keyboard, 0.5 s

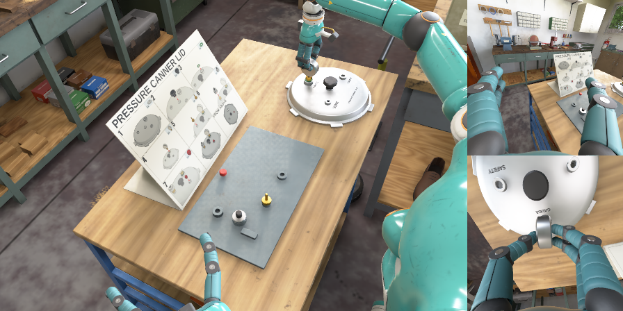R 188 745 1034, 1 100 0, -62 1 -78, 17, tips 0 -18 145, 12 16 146, -12 17 147. L -138 527 252, -56 7 83, 83 -2 56, 126, tips 0 75 145, 12 -74 147, -12 -74 147. Base. Camera 1709, -5 75 66, 100 7 0

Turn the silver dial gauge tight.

R> a1 i1 e52 x15
